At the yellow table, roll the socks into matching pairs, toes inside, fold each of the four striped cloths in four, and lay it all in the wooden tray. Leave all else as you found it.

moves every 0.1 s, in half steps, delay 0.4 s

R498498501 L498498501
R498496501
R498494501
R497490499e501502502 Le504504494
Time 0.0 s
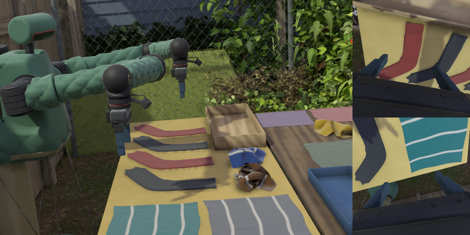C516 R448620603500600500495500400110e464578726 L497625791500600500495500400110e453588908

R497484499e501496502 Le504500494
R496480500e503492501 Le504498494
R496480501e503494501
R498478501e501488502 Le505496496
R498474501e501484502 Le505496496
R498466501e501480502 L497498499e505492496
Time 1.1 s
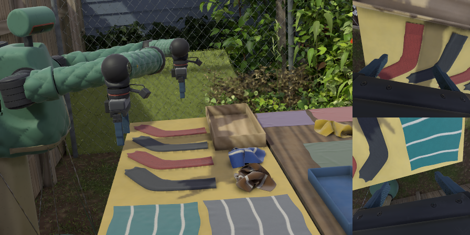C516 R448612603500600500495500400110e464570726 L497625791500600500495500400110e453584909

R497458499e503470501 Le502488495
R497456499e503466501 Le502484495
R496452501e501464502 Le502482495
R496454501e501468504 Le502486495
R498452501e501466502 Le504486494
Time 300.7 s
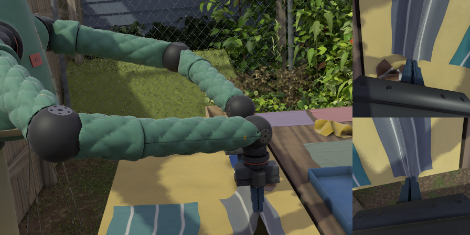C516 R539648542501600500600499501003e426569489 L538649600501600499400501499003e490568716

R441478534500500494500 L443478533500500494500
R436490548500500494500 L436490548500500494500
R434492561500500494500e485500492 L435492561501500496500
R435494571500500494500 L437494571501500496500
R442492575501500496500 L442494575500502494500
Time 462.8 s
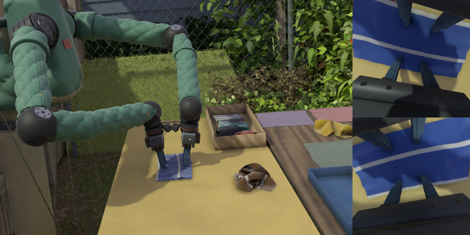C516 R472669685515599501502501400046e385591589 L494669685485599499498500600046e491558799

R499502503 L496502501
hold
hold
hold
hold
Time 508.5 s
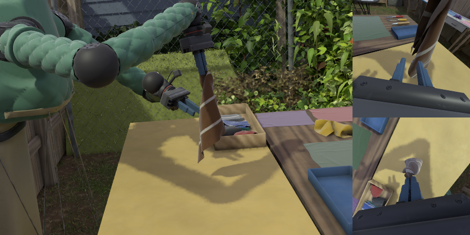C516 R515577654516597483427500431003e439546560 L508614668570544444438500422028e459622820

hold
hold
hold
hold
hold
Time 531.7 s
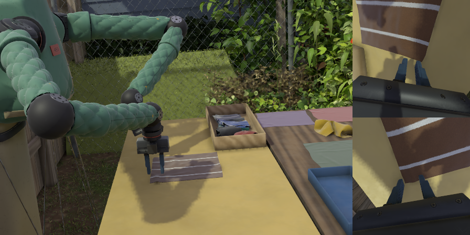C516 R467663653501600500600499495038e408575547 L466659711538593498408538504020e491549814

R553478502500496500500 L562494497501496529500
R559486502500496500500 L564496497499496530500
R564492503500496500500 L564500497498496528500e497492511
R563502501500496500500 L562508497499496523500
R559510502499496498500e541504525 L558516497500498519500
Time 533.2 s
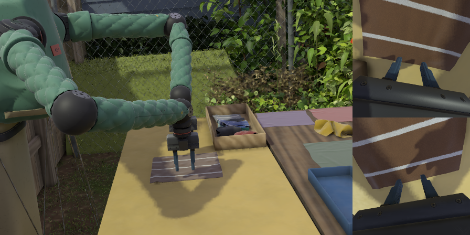C516 R493662654501600500600499501046e422575554 L494662709500600500400500499046e489546820

R497522503498502501500 L499520503
R497514503 L496514501
R499506503500500500500
R498500501
hold
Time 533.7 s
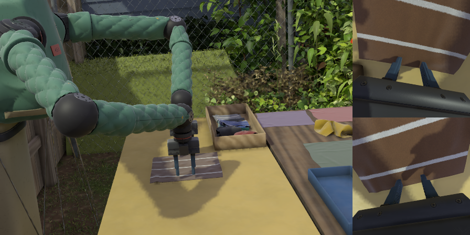C516 R493667654500600500600500501046e422577555 L494668710500600500400500500046e489549820

hold
R499496503
hold
hold
R499494503
hold
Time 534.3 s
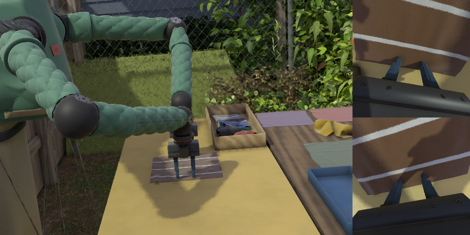C516 R493669654500600500600500500046e422578556 L494669710500600500400500500046e489551819

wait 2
R499500503 L498500501
R499502503 L498502501
R498502501 L499502503
R498502501 L499502503
L499502503
hold
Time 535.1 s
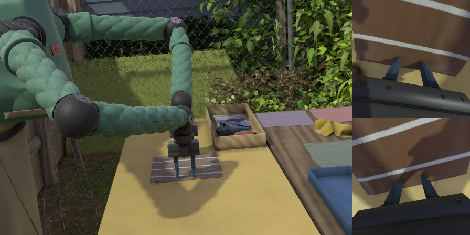C516 R493669654500600500600500500046e422578556 L494669709500600500400500500046e489551819

R499498503
hold
hold
hold
R498500501 L496500501
L496502501
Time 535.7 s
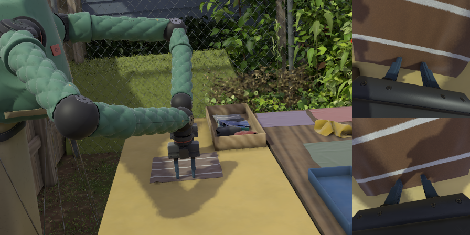C516 R493670654500600500600500500046e422579556 L494670710500600500400500500046e489552819

R498502501
R499504503 L499502503
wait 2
R498504501500500500490 L499502503500500500490
R498502501500500500490 L499502503500500500490
R498502501500500500490 L498502501500500500490
R499502503500500500490 L498502501500500500490
R496502501500500500490 L496502501500500500490
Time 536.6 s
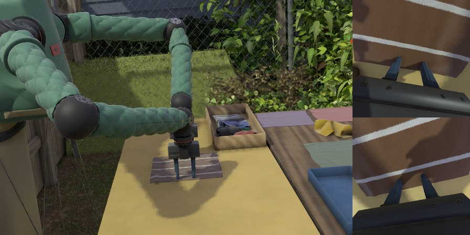C516 R493670654500600500600500500046e422579556 L494670709500600500400500500046e489552819

R496502501500500500490 L497502503500500500490
R496502501500500500490 L497502503500500500490
R499502503500500500490 L499502503500500500491
R499502503500500500492 L499502503500500500491
R498502501500500500494
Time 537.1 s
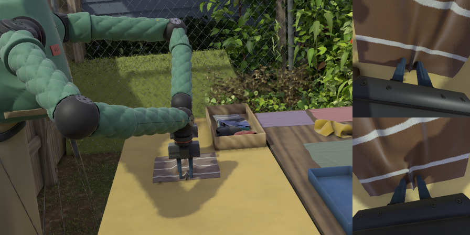C516 R493670654500600500600500500026e422579556 L494670709500600500400500500027e489552819

R496502501
hold
L498504501497500499495
hold
L497502503500500500500
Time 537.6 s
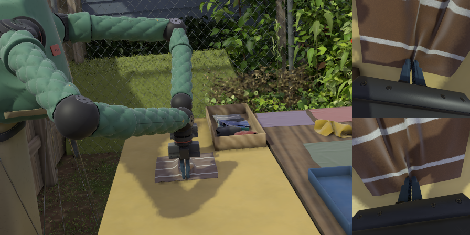C516 R493670654500600500600500500004e422579556 L494670709500600500400500500007e489552819

hold
hold
R496504501
hold
R496502501
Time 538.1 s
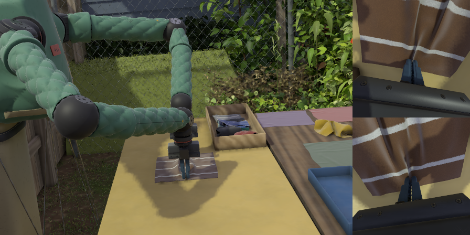C516 R493670654500600500600500500004e422579556 L494670710500600500400500500003e489552819

hold
hold
L499504503
hold
L499502503
R498504501
hold
hold
R496502501 L498504501
hold
hold
L499502503
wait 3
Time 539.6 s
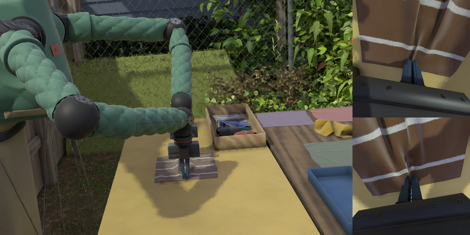C516 R493670654500600500600500500004e422579556 L494670710500600500400500500003e489552819

hold
hold
hold
R498504501
hold
R496502501 L498504501
hold
hold
L499502503
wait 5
R498504501
hold
L498504501
R498502501
hold
hold
L499502503
hold
hold
hold
hold
R496490501500502500500 L498490501
R496474501 L498474501
R499454503500502500495 L498454501500502500500
R499442503500502500500 L499442503
R499438503500502500500 L499438504499502498500e501466504
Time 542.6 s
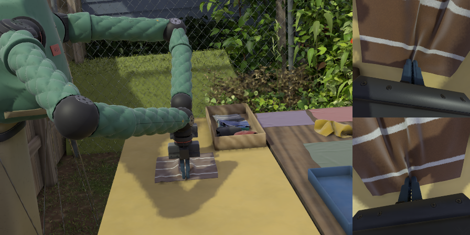C516 R493670654500600500600500500004e422579556 L494670710500600500400500500003e489552819

R501438504501502497500 L501440504499502496500e501464504
R507440502500502492500 L504440501500502492500
R509442501500500485500 L509442501500500487500
R515444502499498484500 L513442502499500484500
R521442502498498482500 L518444503499498484500
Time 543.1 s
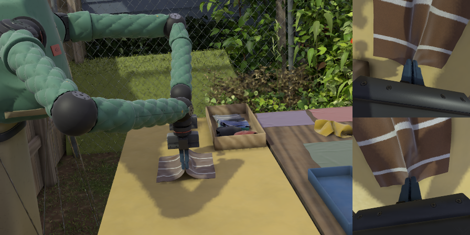C516 R493659654500600500600500499003e422575554 L495659710501600500400501501003e489545822

R526442502498500482500 L524444503500498481500e501460496
R528446502499500484500 L526446502501498483500
R524458503500500487500 L521456502500500485500
R518470503499500490500 L515470502499500490500
R509482501500500494500 L508484504
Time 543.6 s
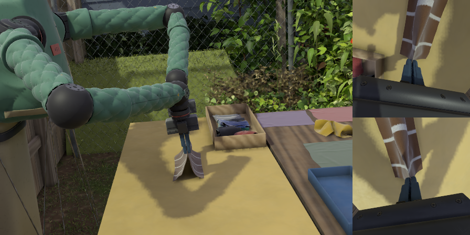C516 R496646654510600500599490499003e420569551 L497646710510599499401510502003e489535824

hold
L499498503
hold
R497498503
hold
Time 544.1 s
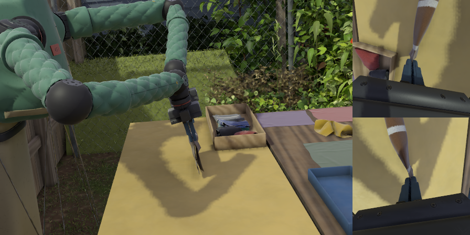C516 R503635654522598500598478499003e420567551 L503635710522597499403522501003e488527824

hold
hold
hold
hold
hold
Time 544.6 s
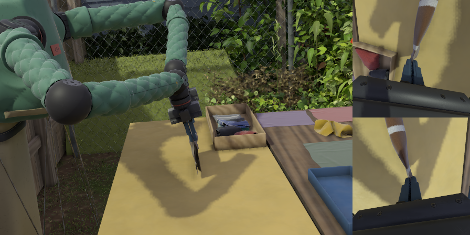C516 R503635654522597500597478499003e420567551 L503635710522597499403522501003e488527824

hold
hold
hold
hold
R494508502499500496500e505502503 L494510502501500496500
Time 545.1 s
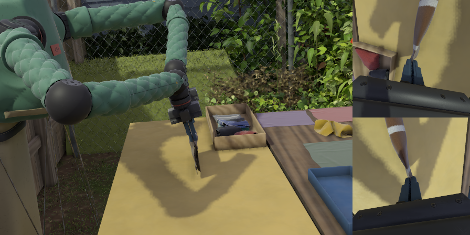C516 R503635654522597500597478499003e420567551 L503635710522597499403522501003e488528825

R490520503498500492500 L490522501500500494500
R484530503499498490500 L482532502501500489500
R476532503500498487500 L475532501500502487500
R465530503500500485500 L465530501500502485500e507522481
R457522503500500485500 L459522502500500485500
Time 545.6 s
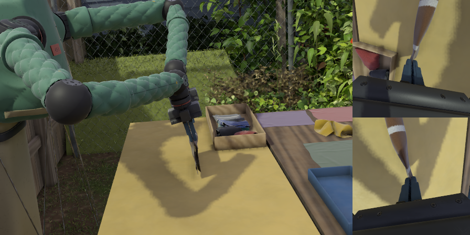C516 R502636654523597500597477499003e420567550 L503636710523597500403523501003e488528824

R451518503500500487500 L451520503500500487500
R449520504500500487500 L449520504500500487500
R453522502498500488500 L451522505500500487500
R456526501498500488500 L455526504500500487500
R459528502500500485500 L459530502500500487500e505536469
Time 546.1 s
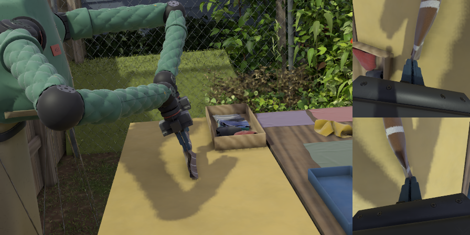C516 R497644654532595500595468499003e414570548 L497644710533595499405533501003e490533821

R459532502500500485500 L459532502500500485500e506536471
R459532502500500487500 L461532502500500485500e504542472
R461532504500500487500 L461532502500500485500e504542472
R463530503500500485500 L463532503500500487500e502542474
R463534503500500485500 L463534503498500488500e499546471
